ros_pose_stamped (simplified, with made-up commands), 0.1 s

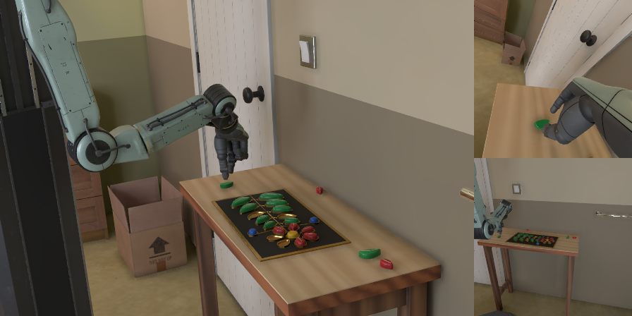R 169 473 50, -5 -2 -100, -36 93 0, 15, tips 20 32 149, 20 81 150, 8 53 90, -13 48 80. Base. Camera 1219 -773 575, -60 74 -29, 79 61 -7
pose: {position: {x: 0.1694, y: 0.4732, z: 0.0498}, orientation: {x: 0.185, y: -0.982, z: 0.004, w: 0.026}}
gripper: {position: 0.0155}
thumb: {thumb_x: 0.0196, thumb_y: 0.0321, thumb_z: 0.1486}
index: {index_x: 0.0200, index_y: 0.0808, index_z: 0.1504}
middle: {middle_x: 0.0082, middle_y: 0.0525, middle_z: 0.0899}
ring: {ring_x: -0.0133, ring_y: 0.0484, ring_z: 0.0800}
base: {forward: 0.0000, left: 0.0000, turn_left: 0.000}

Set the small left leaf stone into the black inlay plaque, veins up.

pose: {position: {x: 0.1696, y: 0.4723, z: 0.0489}, orientation: {x: 0.072, y: -0.995, z: 0.004, w: 0.067}}
thumb: {thumb_x: 0.0195, thumb_y: 0.0322, thumb_z: 0.1486}
index: {index_x: 0.0203, index_y: 0.0813, index_z: 0.1509}
middle: {middle_x: 0.0082, middle_y: 0.0526, middle_z: 0.0900}
ring: {ring_x: -0.0133, ring_y: 0.0485, ring_z: 0.0800}
base: {forward: 0.0001, left: 0.0000, turn_left: 0.000}
